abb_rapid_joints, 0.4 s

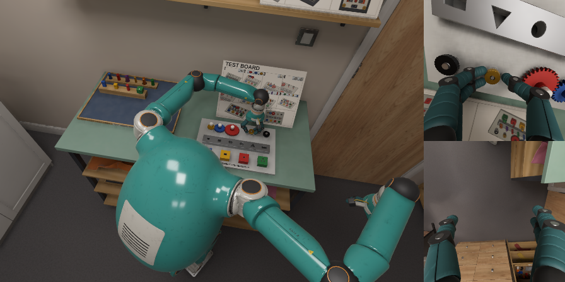R joints 104 141 -70 109 115 -99 -30, 272 -555 1013, 0 0 -100, 89 46 0, 126, tips 0 -75 146, 12 74 147, -12 74 147. L joints 115 35 -75 85 -89 89 -154, 518 -19 843, 0 0 -100, -66 75 0, 26, tips 0 21 145, 12 -21 146, -12 -22 146. Torso joints 373. Base. Camera -279 -306 1824, 50 33 -80, 60 -80 5
T_ROB_R: MoveAbsJ [104.3,140.6,-69.6,108.9,115.3,-98.5,-29.9], vmax, fine, tool0;
T_ROB_R: g_MoveTo 126.1;
T_ROB_R: Set_thumb [0.0,-74.9,145.6];
T_ROB_R: Set_index [11.5,73.7,146.7];
T_ROB_R: Set_middle [-11.5,73.7,146.7];
T_ROB_L: MoveAbsJ [114.9,34.8,-75.3,84.7,-88.6,89.5,-154.1], vmax, fine, tool0;
T_ROB_L: g_MoveTo 25.8;
T_ROB_L: Set_thumb [0.0,21.1,144.7];
T_ROB_L: Set_index [11.5,-21.4,145.9];
T_ROB_L: Set_middle [-11.5,-22.1,146.1];
Set_torso [372.6];
Set_base [0.0,0.0,0.0];

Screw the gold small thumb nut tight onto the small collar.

T_ROB_R: MoveAbsJ [104.3,140.6,-69.5,108.9,115.3,-98.6,-29.9], vmax, fine, tool0;
T_ROB_R: Set_index [11.5,73.6,146.8];
T_ROB_R: Set_middle [-11.5,73.6,146.8];
T_ROB_L: MoveAbsJ [114.9,34.7,-75.1,84.7,-88.6,89.4,-106.2], vmax, fine, tool0;
T_ROB_L: g_MoveTo 28.1;
T_ROB_L: Set_thumb [0.0,22.8,144.7];
T_ROB_L: Set_index [11.5,-22.1,146.1];
T_ROB_L: Set_middle [-11.5,-21.9,146.4];
